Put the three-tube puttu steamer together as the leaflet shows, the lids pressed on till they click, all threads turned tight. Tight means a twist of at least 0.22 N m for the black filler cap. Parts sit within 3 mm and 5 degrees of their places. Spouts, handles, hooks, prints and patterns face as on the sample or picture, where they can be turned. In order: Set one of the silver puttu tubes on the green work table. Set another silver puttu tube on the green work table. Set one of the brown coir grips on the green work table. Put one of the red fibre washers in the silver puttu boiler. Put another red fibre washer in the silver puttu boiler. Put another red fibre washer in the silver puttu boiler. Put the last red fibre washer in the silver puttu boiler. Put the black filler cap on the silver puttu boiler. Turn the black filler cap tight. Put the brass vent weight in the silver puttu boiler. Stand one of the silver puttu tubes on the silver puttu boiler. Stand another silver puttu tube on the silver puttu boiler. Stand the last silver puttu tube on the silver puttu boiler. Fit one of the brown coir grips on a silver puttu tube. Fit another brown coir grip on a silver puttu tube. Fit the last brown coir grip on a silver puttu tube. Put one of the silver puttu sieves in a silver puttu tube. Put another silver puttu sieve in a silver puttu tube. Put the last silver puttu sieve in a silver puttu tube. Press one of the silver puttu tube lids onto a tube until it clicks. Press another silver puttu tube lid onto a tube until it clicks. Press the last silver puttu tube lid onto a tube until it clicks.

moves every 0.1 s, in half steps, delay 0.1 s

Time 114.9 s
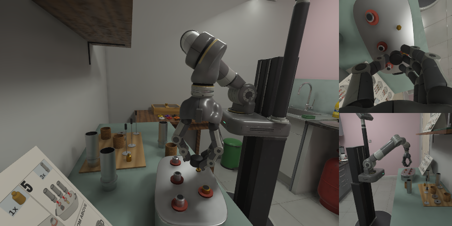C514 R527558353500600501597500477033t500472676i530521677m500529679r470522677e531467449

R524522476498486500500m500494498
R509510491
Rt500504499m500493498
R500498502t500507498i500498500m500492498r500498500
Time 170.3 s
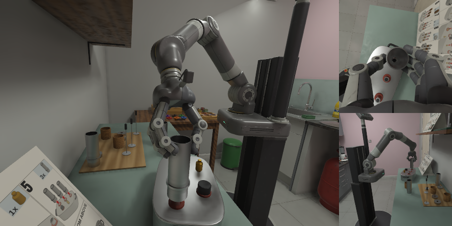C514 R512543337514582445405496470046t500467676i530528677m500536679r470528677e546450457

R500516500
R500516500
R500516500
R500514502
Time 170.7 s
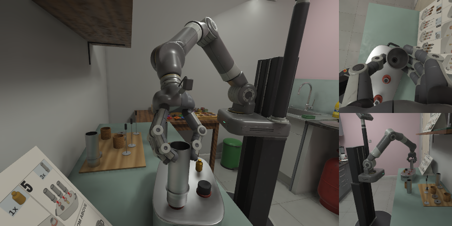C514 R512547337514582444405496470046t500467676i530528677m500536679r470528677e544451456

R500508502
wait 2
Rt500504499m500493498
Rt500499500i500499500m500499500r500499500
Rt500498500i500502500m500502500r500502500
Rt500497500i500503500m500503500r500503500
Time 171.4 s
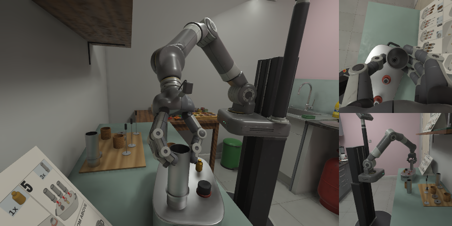C514 R512549337514582444405496470048t500466676i530528677m500537679r470527677e543452456

R500502500t500497500i500505500m500504500r500505500
Rt500493500i500510501m500507500r500510501
Rt500492500i500511501m500505500r500511501
Rm500501499
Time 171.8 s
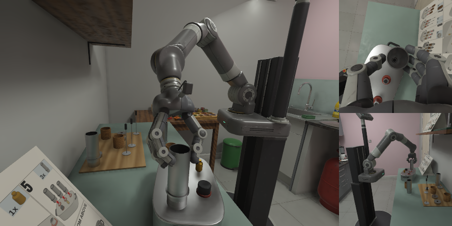C514 R512549337514582445405496470058t500461676i530535678m500542679r470535678e543452456

Rr500505500
hold
R498496500
R496492498i500501500
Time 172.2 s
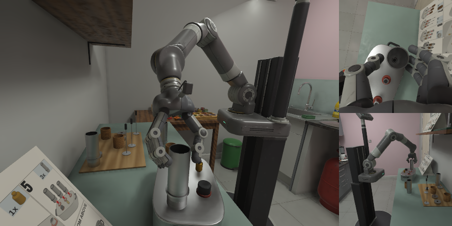C514 R512549337514582445405496470062t500457676i530541678m500542678r470541678e543452456

R494482499
R496466500
R500452500
R502446500
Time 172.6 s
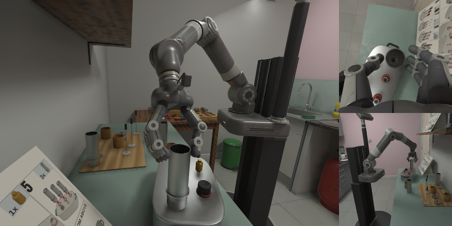C514 R510543337514582444405496470062t500456676i530541678m500542678r470541678e544451456

R499454508
R496468522
R496484543
R492494561
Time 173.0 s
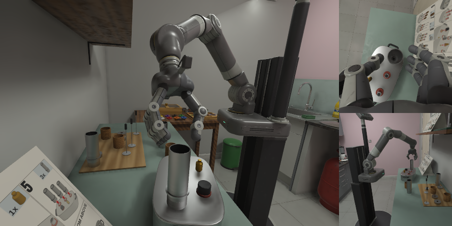C514 R510535340514582444405496470062t500456676i530541678m500542678r470542678e549447458

R490500577
R487504592500498498500e512486563
R488506602
R489508606500500496500
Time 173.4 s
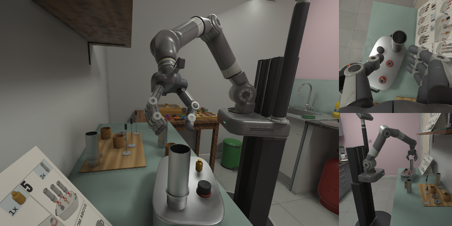C514 R508535359514582444405496470062t500456676i530542678m500542678r470542678e552443470

R490508603
R490510603
R492510605500498498500
R492512605498498496500
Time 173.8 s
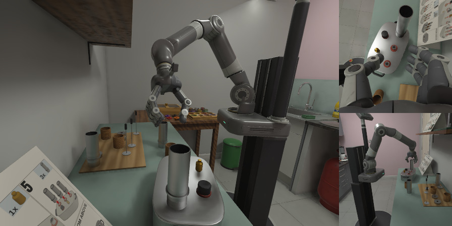C514 R506537382515581444405497470062t500456676i530542678m500542678r470542678e559440483

R494514605e521500552
R496514605
R498516605500500498500
R500518602500500496500
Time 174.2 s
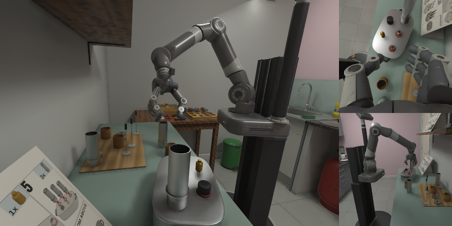C514 R505540406516580442405497470062t500456676i530542678m500542678r470542678e565439494

R498520603
R496522605
R494522605500498498500
R490522603
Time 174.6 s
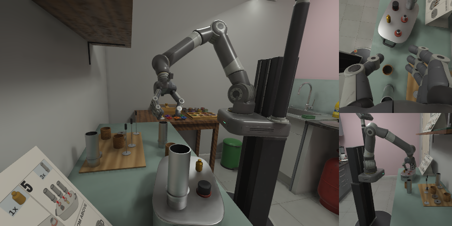C514 R504544429517579442405498470062t500456676i530542678m500542678r470542678e570439503

R486522602500500498500e501520548
R486522602e497526551
R484524596500500498500e492526543
R481528586e488526537
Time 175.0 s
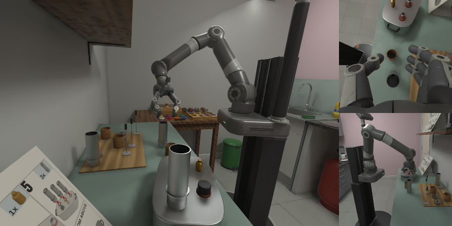C514 R502549452518579441405499470062t500456676i530542678m500542678r470542678e571443513

R481530570e483528534
R479532554
R483526534
R493512513
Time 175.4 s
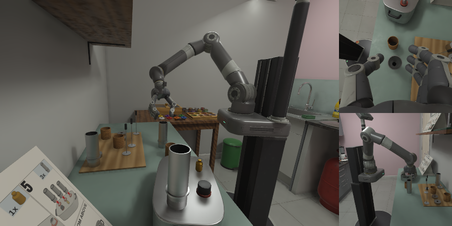C514 R497556466518578440405499470062t500456676i530542678m500542678r470542678e568449522

R500502502502500500500
hold
hold
R498522498
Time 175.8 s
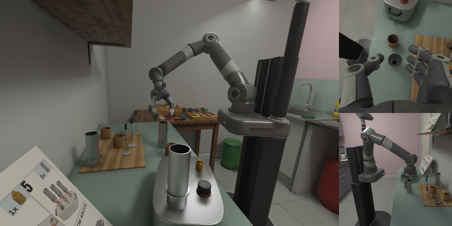C514 R497557467519579441405500470062t500456676i530542678m500542678r470542678e567450522

R500542498
R500550500
R500548502
R500542500
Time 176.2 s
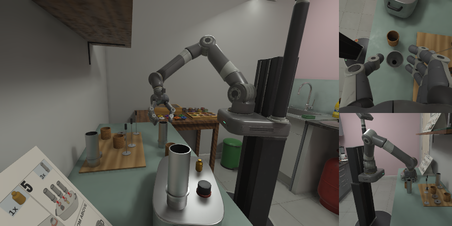C514 R497565467519579441405500470062t500456676i530542678m500542678r470542678e564454525

R500536500
R502528500
R500520500
R500510500
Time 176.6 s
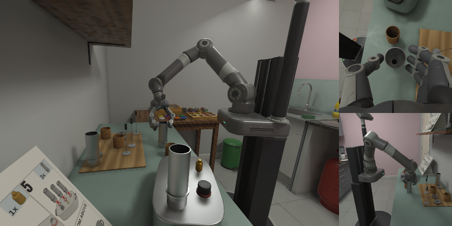C514 R497573467519579441405500470062t500456676i530542678m500542678r470542678e560458527

R500504500
hold
hold
Rt500504500i500496500m500496500r500496500
Rt500512500i500488500m500488500r500488500
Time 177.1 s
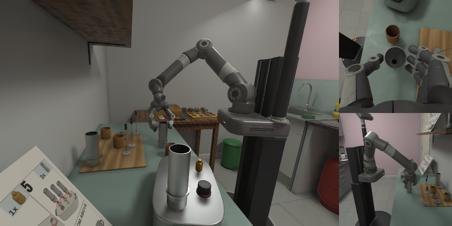C514 R497574467519579441405500470062t500456676i530541678m500542678r470541678e560459527

Rt500512500i500488500m500488500r500488500
Rt500503500i500499500m500499500r500499500
Rt500503498i500501499m500500499r500502499
Rt500507497i500500499m500497498r500501499
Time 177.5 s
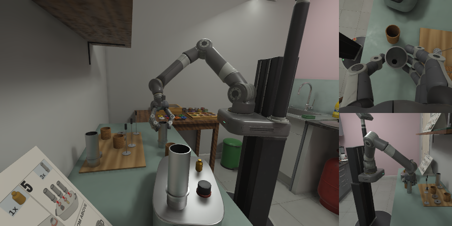C514 R497574467518579441405500470050t500463676i530533678m500536679r470533678e560459527

Rt500509497m500495498r500497499
Rt500509498i500496499m500492498r500495499
R500498500m500491499r500496500
R500488500t500507499i500497500m500490499r500497500
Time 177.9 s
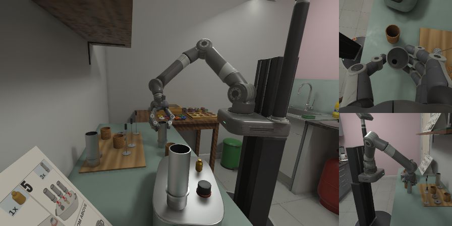C514 R497574467518579441405500470047t500467675i530531677m500537678r470531677e560459527

R500474500i500497500m500489498r500498500
R502460500t500508499m500488498r500497500
R500448500m500488498
R500444500
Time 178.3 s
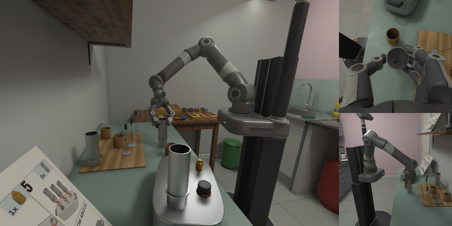C514 R497567467518579441405500470047t500467675i530529677m500537678r470529677e562456525

R500450500
R500470500t500510498i500498500m500487498r500498500
R500490500
hold
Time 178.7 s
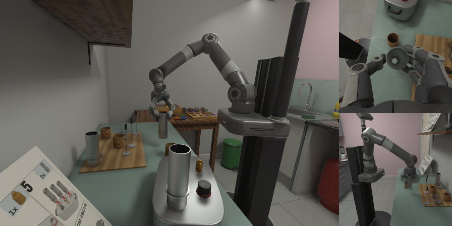C514 R497559467518579441405500470047t500467676i530528677m500536679r470528677e566451522

hold
R500484484
R501470466e508486483
R507462447e510480475
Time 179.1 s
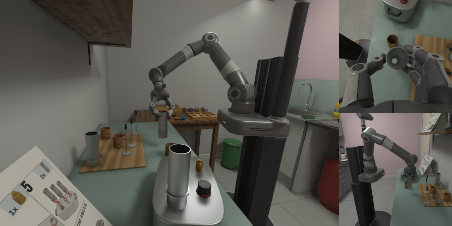C514 R497556465518579441405500470046t500467676i530528677m500536679r470528678e566450521

R513462432502500500500e511474467
R518466418
R521472407500500502500
R520478403
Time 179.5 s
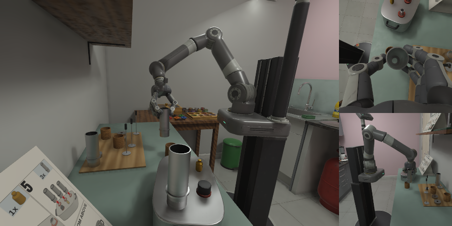C514 R500549448518580442405500470046t500467676i530528677m500536679r470528678e569445514

R518480400
R514482400500500502500
R512482400
R510480400
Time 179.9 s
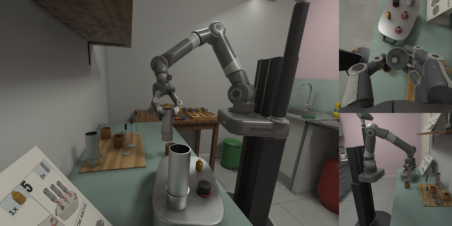C514 R504545426517580443405499470046t500467676i530528677m500536679r470528678e569440504

R506480399500500502500
R506480399
R508478399
R510476400500500502500
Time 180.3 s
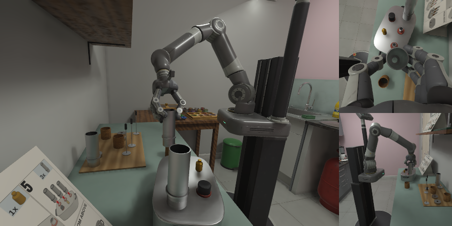C514 R505541403517581444405499469046t500467676i530528677m500536679r470528678e565439494

R512478402
R514480402e482502462
R516482402498502502500e482504462
R519490410e482506462
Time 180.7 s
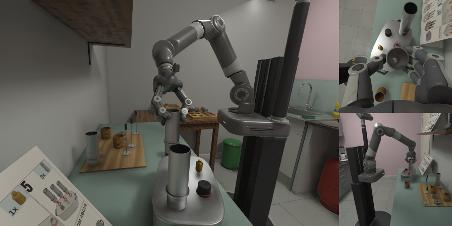C514 R508536381517581444405498469046t500467676i530528677m500536679r470528678e561439484

R518500420500500502500
R514512434
R509516449
R505512473
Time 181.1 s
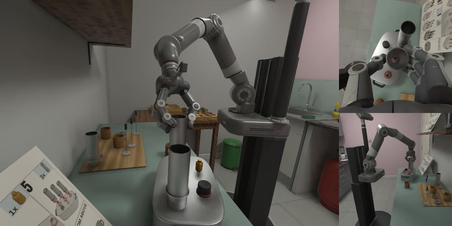C514 R512537364516582445405498469046t500467676i530528677m500536679r470528678e556441475

R501502494
hold
hold
R502510500502500504500
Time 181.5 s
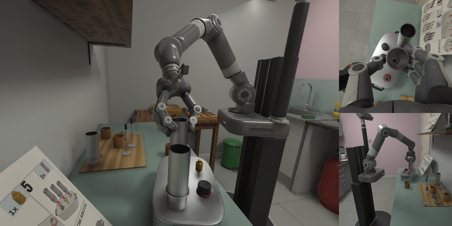C514 R512538362516582444405498469046t500467676i530527677m500536679r470528678e554442473

R502520500505500506500
R502520500t500509498m500487497r500498499
R500516502
R500516502
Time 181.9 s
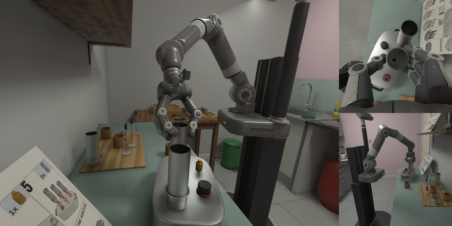C514 R513542361514583446405496469046t500467676i530527677m500536679r470528677e554442472

R500516500
R500518500
R500516502502502500500
R500516502
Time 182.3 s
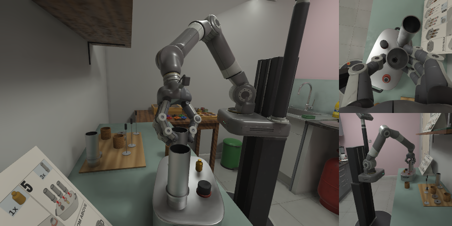C514 R513546362514583446405496470046t500467676i530527677m500536679r470527677e552443472

R500514500
R500508500
hold
hold
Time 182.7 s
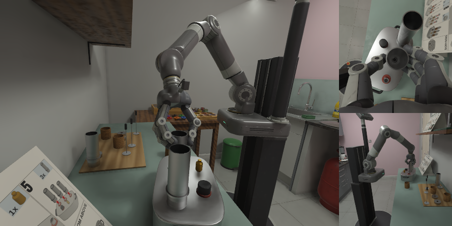C514 R513549362514583446405496470046t500467676i530527677m500536679r470527677e551444471

R500502500t500505499m500493499r500499500
Rt500501500i500501500m500499500r500499500
Rt500498500i500502500m500501500r500502500
Rt500497500i500503500m500503500r500503500
Rt500496500i500504500m500504500r500505500
Rt500492499i500510500m500507499r500510500
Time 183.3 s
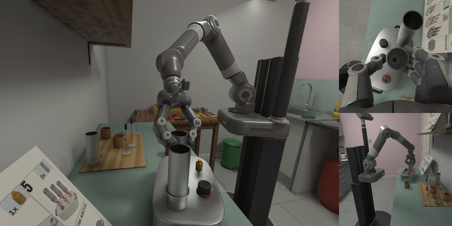C514 R513549362513583447405496470050t500465676i530529677m500538679r470529677e551444471

Rt500492500i500511501r500510501
Rt500494500m500501500r500508501
Rm500498500r500505501
Ri500502500
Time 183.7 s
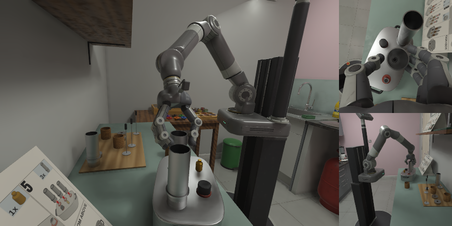C514 R513549362514583447405496470064t500457676i530539678m500544678r470539678e551444471

R498496500
R494492499
R494482499
R498468498
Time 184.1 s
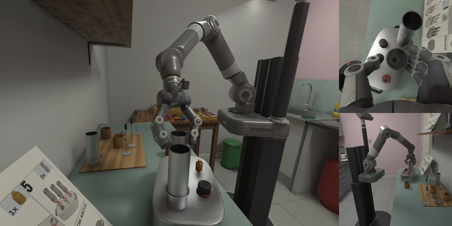C514 R512548361513583447405496470063t500456676i530541678m500542678r470541678e551444471

R500454500
R500444502
R493446507
R483456514498504500500
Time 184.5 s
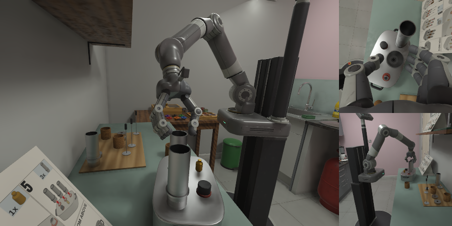C514 R512539361513583447405496470062t500456676i530541678m500542678r470541678e556441471

R468470525498508498500
R454478539498512498500
R439486548498516498500
R425494554498520498500
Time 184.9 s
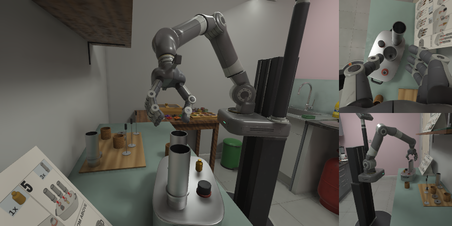C514 R505531367510583445403496476062t500456676i530541678m500542678r470541678e559439474

R417502555498522496500e479514526
R413510553496522496500
R411516553496524498500
R412518549496524500500
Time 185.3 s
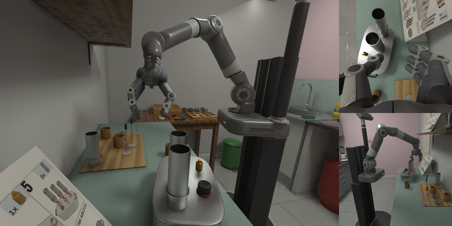C514 R487531379503581442400498492062t500456676i530541678m500542678r470541678e555442480

R412518547496524500500
R410518547498524498500
R410516549498522498500
R410512547496520500500
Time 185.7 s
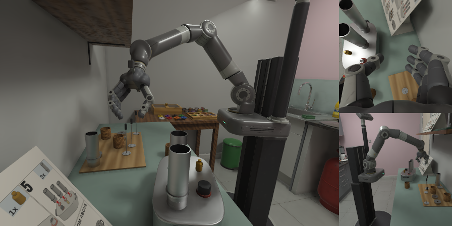C514 R466535390493580440401500510062t500456676i530541678m500542678r470541678e549446483

R410512549498516502500
R410514549
R410520547
R412532545498502500500
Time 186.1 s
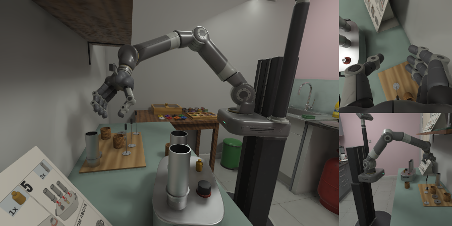C514 R446538401487579440402500521062t500456676i530541678m500542678r470541678e540454484

R422542540
R433548531
R444550522
R457548516
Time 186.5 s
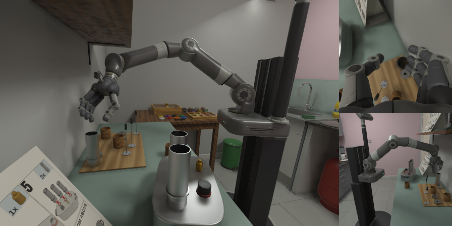C514 R428547410487579439402501521062t500456676i530541678m500542678r470541678e527469485

R475534511
R490514505
hold
hold
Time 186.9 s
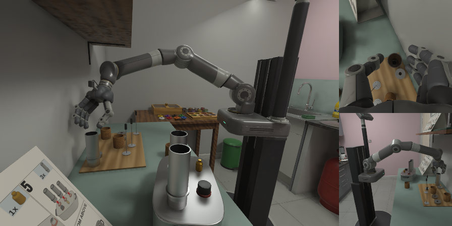C514 R422554412487578439402500521062t500456676i530541678m500542678r470541678e522477484

hold
R502522500
R502544498
R500554500502500500500
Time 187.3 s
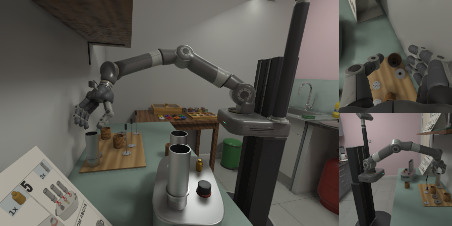C514 R422556412487579440402500522062t500456676i530541678m500542678r470541678e522477484

R498548500e489524507
R500540500
R500536502
R500528500
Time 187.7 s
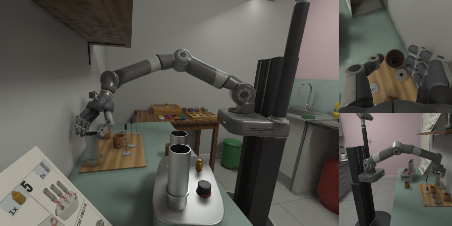C514 R422567412487579440402500522062t500456676i530541678m500542678r470541678e520482485

R502522498
hold
R500502500
hold
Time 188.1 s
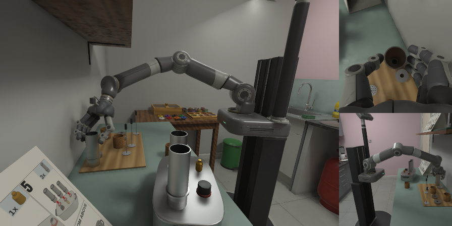C514 R422572412487579440402500522062t500456676i530541678m500542678r470541678e519484486

hold
Rt500504500i500496500m500495500r500495500
Rt500512500i500488500m500488500r500488500
Rt500512500i500488500m500488500
Rt500503499i500498499m500498499r500498499
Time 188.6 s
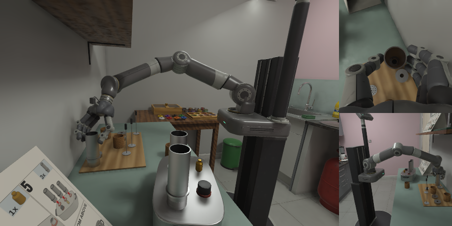C514 R422572412487579440402500522055t500460676i530538678m500538678r470537678e519484486

Rt500505498i500500499m500498498r500500499
Rt500508497i500500499m500495498r500499499
Rt500509498i500498500m500494499
Rt500509499i500496500m500492499r500496500
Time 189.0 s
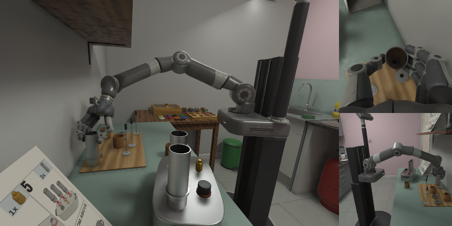C514 R422572412487579440402500522048t500465675i530532677m500536678r470532677e519484486

Rt500508499m500491499
R500488500i500497500m500489499r500497500
R500476502t500509498i500497500m500487498r500496499
R500458500
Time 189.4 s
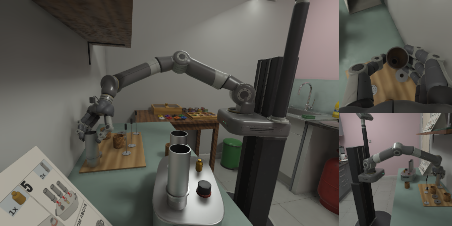C514 R422570412487579440402500522047t500467675i530529677m500537679r470529678e519484486

R500446500m500487497
R502444500
R500450500
R500470500
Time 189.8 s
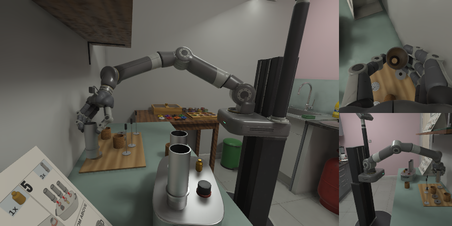C514 R422559412487579440402500522047t500467675i530528677m500536679r470528677e521479485

hold
R500500502
hold
hold
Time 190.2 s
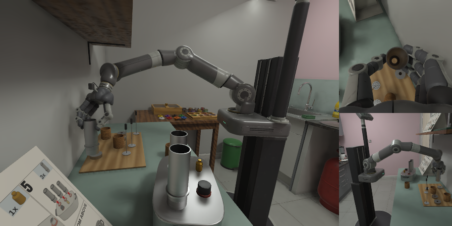C514 R422557412487579440402500522047t500467675i530528677m500536679r470528677e522478484

hold
R515486488500498500500
R532472477500496502500
R549460471500494502500
R566456475502490500500
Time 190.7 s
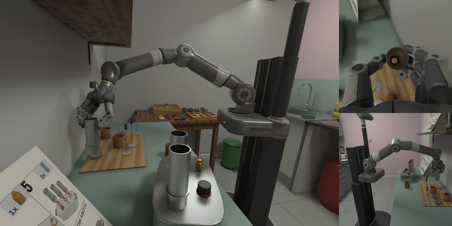C514 R425554410487579440402499520047t500467675i530528677m500536679r470528677e524474484

R581456486502488500500
R592456495502488500500
R599458500502486502500
R600462500502486502500
